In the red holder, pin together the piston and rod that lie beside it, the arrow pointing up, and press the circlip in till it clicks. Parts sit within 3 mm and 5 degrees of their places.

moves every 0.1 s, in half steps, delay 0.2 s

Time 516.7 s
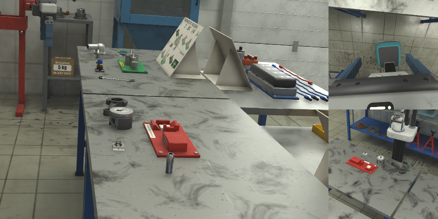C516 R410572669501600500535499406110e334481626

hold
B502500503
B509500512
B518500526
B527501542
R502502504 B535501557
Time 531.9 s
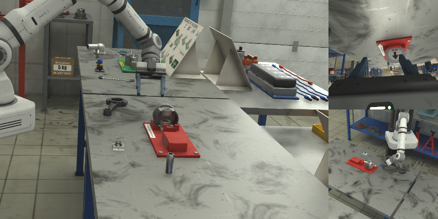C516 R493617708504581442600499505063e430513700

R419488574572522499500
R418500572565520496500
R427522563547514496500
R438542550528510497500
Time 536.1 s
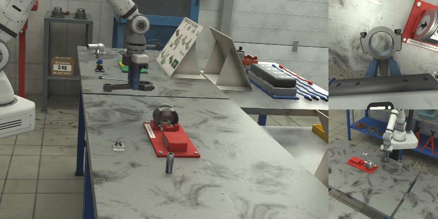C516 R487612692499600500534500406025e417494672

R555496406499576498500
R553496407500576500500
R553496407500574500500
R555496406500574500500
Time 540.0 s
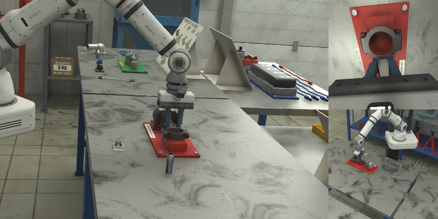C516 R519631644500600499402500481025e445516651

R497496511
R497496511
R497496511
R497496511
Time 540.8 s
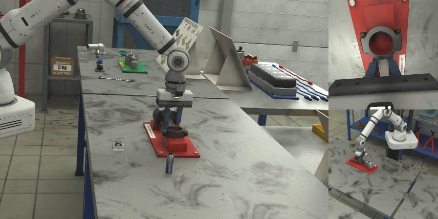C516 R519631648500600499402500481025e445515653

hold
hold
R499496503
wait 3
R499500498500500500517
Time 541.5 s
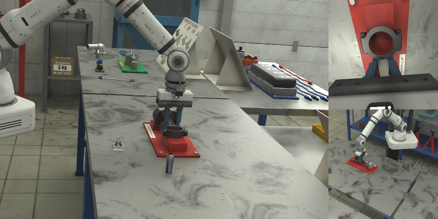C516 R519631648500600499402500481025e445515653

hold
hold
hold
hold
hold
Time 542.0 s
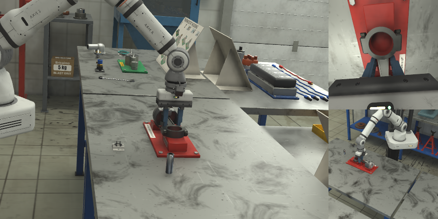C516 R518631648500600499402500481042e445515653

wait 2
R500478500
R500456500
R500428496
R498414483500500500497
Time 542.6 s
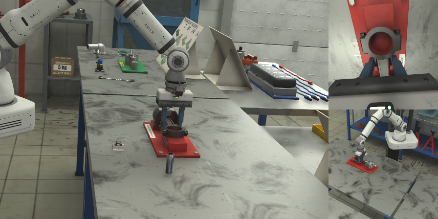C516 R519628648500600499402500481042e443513653

R498418452
R495438417
R497466389
R497486376
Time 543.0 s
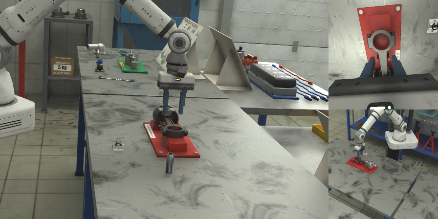C516 R518613642500600499402500481039e437508649

R497498369
R496500369500502500500
R496504374
R498510382500500500500
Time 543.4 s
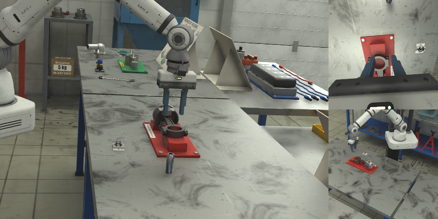C516 R518610613500600500402500481039e437510637

R496524396
R498534413
R499536437
R500530457
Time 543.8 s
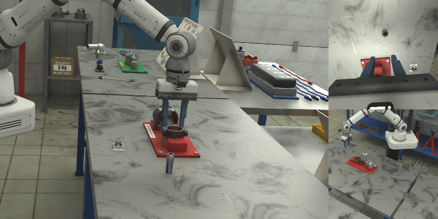C516 R517614591500600500402500481039e439517626

R500518478
hold
hold
hold
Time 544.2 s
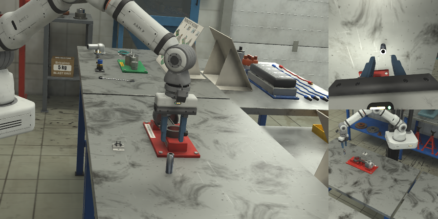C516 R517618586500600500402500481039e441520622

R501516497
R500530496
R499542494
R500542496
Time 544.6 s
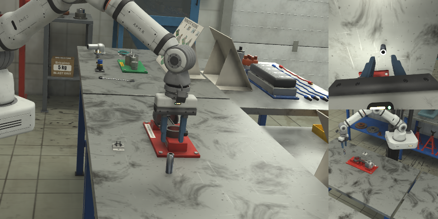C516 R517620585500600500402500481039e442521622

R501536497
R500528500
R500514500
hold
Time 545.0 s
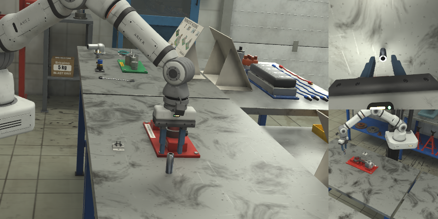C516 R517628585500600500402500481039e444525620

R500500500
hold
R500500500500500500461
hold
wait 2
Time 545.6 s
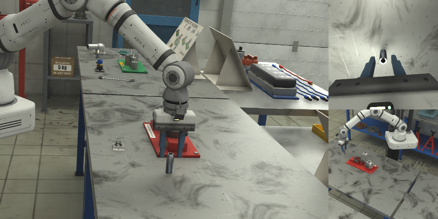C516 R517629585500600500402500481036e444525620

hold
hold
R500496500
R500478500
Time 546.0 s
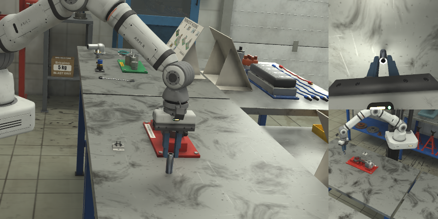C516 R517629585500600500402500481019e444525620

R500454500
R500422504
R497400513
R499396541
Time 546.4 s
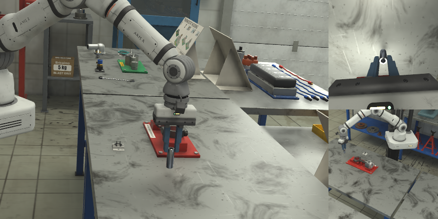C516 R517618585500600500402500481019e442521622

R497412573
R498442605
R496468623
R495484633
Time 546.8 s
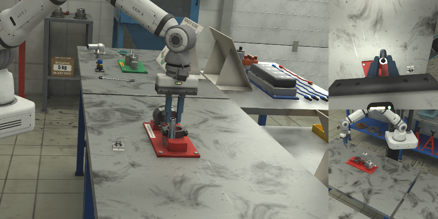C516 R517603598500600499402500482019e436511630

R495488633
R495488633
R496488632
R495488633
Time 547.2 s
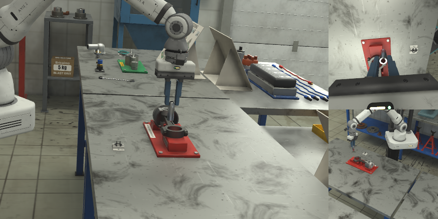C516 R515601625500600499402500482019e432504643

R496488632
R495488633
R496490632
R496500619
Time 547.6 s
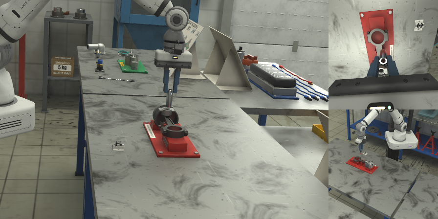C516 R514598656500600499402500481019e430501655

R497514598
R498530557
R500536522
R501526502
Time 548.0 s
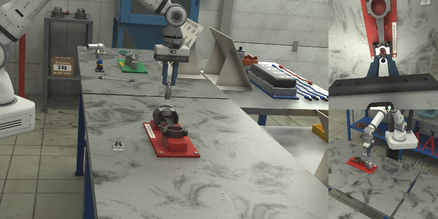C516 R514602673500600499402500481019e430502664

hold
R499500498
hold
hold
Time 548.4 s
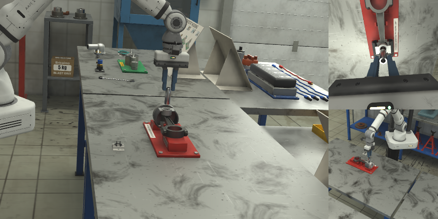C516 R514604673500600500402500481019e432503664

hold
R500500500
R500506500
R502510499
R502510499
R501508497
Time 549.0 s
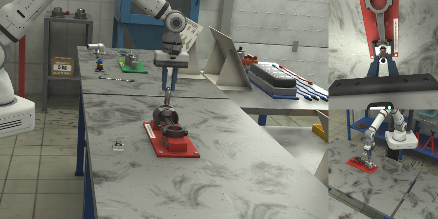C516 R514605673500600500402500481019e432503664

R499508498
R500510500
R500512500
R500512500
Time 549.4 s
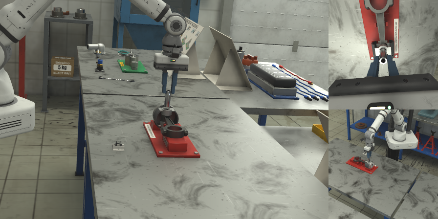C516 R514607673500600500402500481019e433504664

R500510500
R500510500
R500510500
R500510500
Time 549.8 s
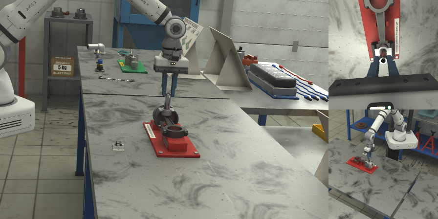C516 R514610673500600500402500481019e434505664

R500510500
R500510500
R500510500
R500510500
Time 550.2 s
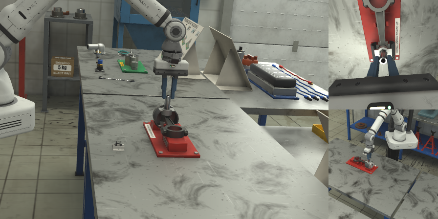C516 R514612673500600500402500481019e435505664

R500510500
R500510500
R500510500
R501512497
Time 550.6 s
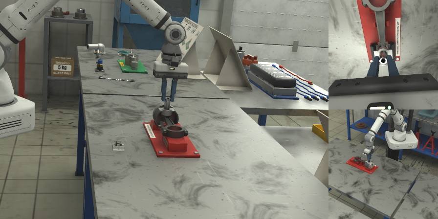C516 R514614673500600500402500481019e436506664

R501514497
R499510498
R500510500
R500510500
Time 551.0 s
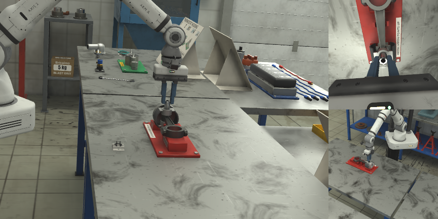C516 R514617673500600500402500481019e437507664

R500510500
R500510500
R500510500
R500508500
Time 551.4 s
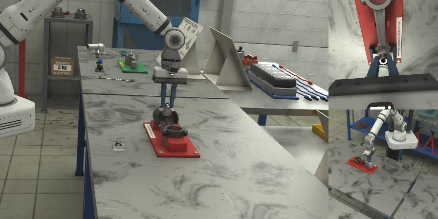C516 R514619673500600500402500481019e438508664

hold
hold
R500500500500502500517
hold
hold
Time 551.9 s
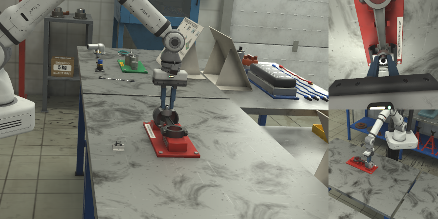C516 R514620673500600500402500481019e438508665

hold
hold
hold
hold
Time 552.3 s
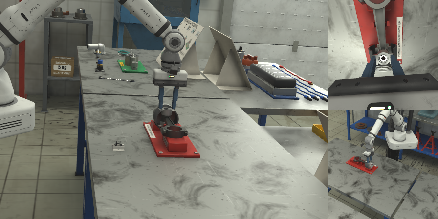C516 R514620673500600500402500482036e438508665

hold
R499478498
R497456495500500500494
R481442472
R460446444
R440472414
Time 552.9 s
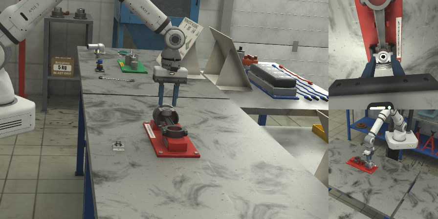C516 R514615672500600500402500482034e434505663

R428498395
R423516387
R423518387
R424522393
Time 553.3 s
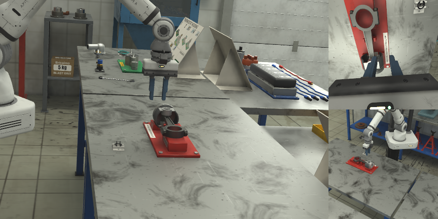C516 R499611651501600500402501482030e424497654

R430530399
R443546415
R455556431
R469554453
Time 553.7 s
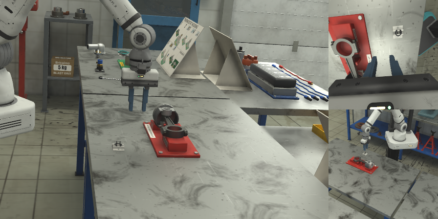C516 R485617631500600500402501482030e419494645

R477544469
R487524484
hold
hold
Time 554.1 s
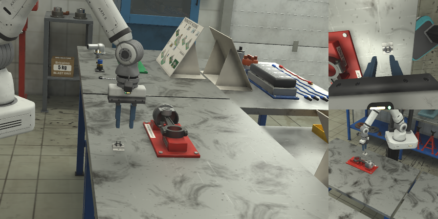C516 R480626624500600500402500482030e422497641

hold
R495512498500506500500
R488526499500512500500
R486538498500514500500
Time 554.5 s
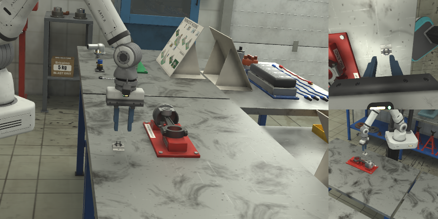C516 R480627623500600500401500483030e422497641

R490540498500514500500
R495536498
R498530501
R498516501
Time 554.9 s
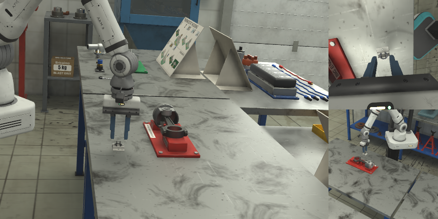C516 R477635623500600500400500492030e426500639

hold
hold
hold
R500500500500500500470
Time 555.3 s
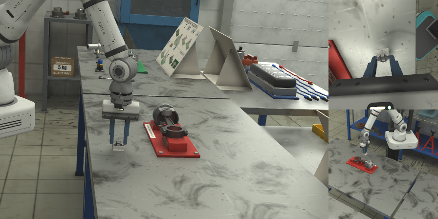C516 R477637623500600500400500492030e427501639

hold
hold
hold
hold
hold
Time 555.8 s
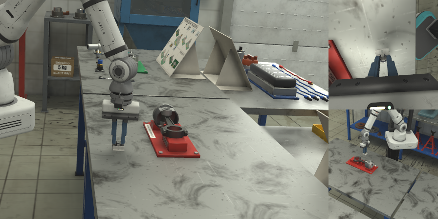C516 R477637623500600500400500492011e427501639

R500496500
R500480500
R501458502
R506426508
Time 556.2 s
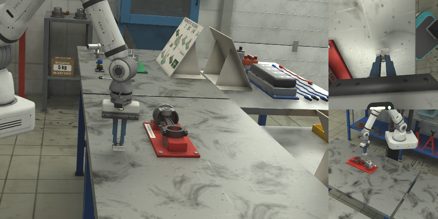C516 R477634623500600500400500492011e426500639

R515404519
R533408546500496500500
R550426571
R568452593501494502500
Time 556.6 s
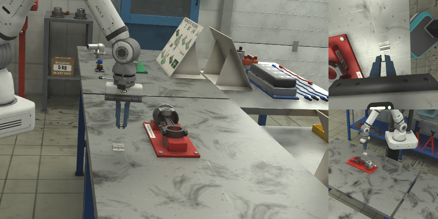C516 R482617629501600500400501491011e417494644

R575470601501494502500
R577482606500492500500
R577482606502494499500
R577482606502494499500
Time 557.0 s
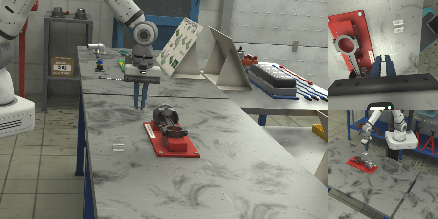C516 R495611647499600499401499487011e422495653

R577486602502494499500
R566502589502494499500
R553518572502496499500
R530532541
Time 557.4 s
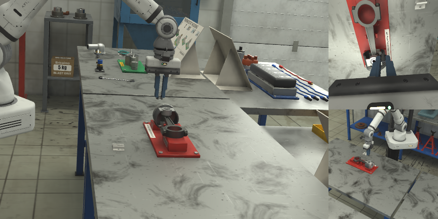C516 R510609668500600500401499483011e431502662

R512538514499498498500
R500528500
hold
hold
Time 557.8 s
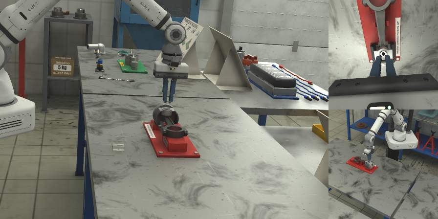C516 R514615673500600499402500481011e436506664

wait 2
R500500500
R500504500
R502508499
R502510499
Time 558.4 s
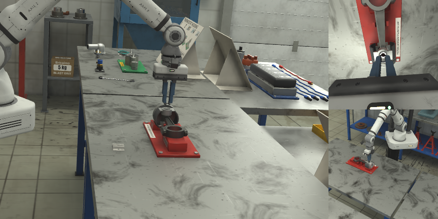C516 R514615673500600499402500481011e436506664

R500510500
R500510500
R500508500
R500508500
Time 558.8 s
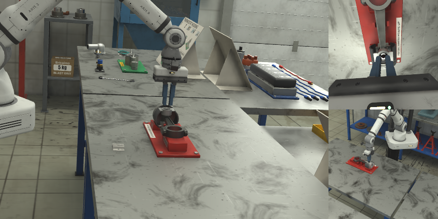C516 R514618673500600499402500481011e437507665

R500508500
R500508500
R500508500
R500508500
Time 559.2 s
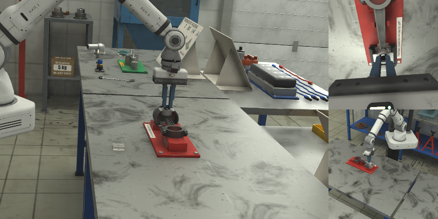C516 R514619673500600499402500481011e438508665

R500510500
hold
hold
R500502500
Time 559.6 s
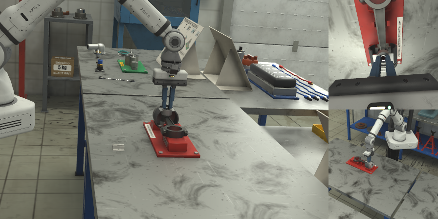C516 R514620673500600500402500481011e438508665

R500498500
hold
hold
hold
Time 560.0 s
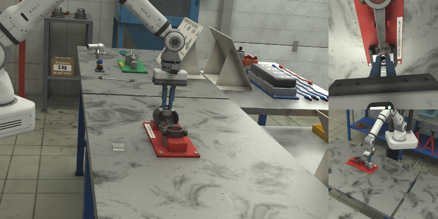C516 R514620673500600500402500481011e438508665

hold
hold
R499496498
hold
hold
R502496499500500500515
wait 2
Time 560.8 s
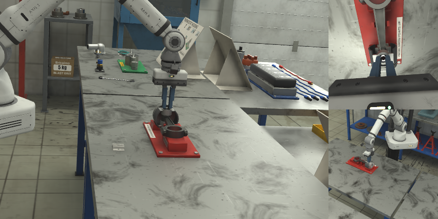C516 R514620673500600500402500481011e438508665

hold
hold
hold
R498498501
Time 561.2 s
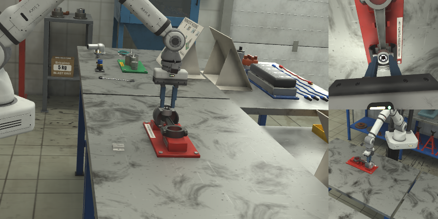C516 R514619673500600500402500481026e438508665

R497486499
R500470500500500500534
R500446500
R500428500
R499416498
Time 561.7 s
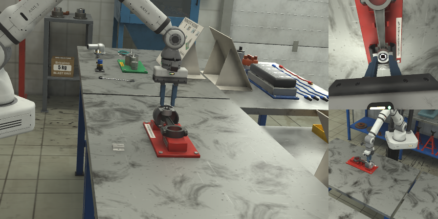C516 R514614673500600500402500481038e435506664

R499416498
R500430500
R498452501
R500476500
